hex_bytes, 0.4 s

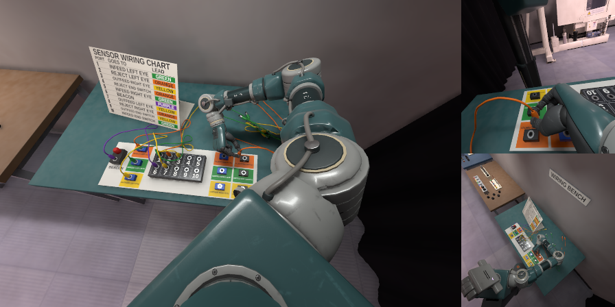R 29 569 279, 70 66 -28, -36 0 -93, 3, tips 14 33 124, 16 57 126, 7 45 62, -10 43 56, -22 42 51. Base. Head -44 64. Camera 668, 0 90 44, 100 0 0

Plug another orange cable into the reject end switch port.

8487558AB8EE8017FFFFF800800800800800800800800800800800800800800800800800800800800
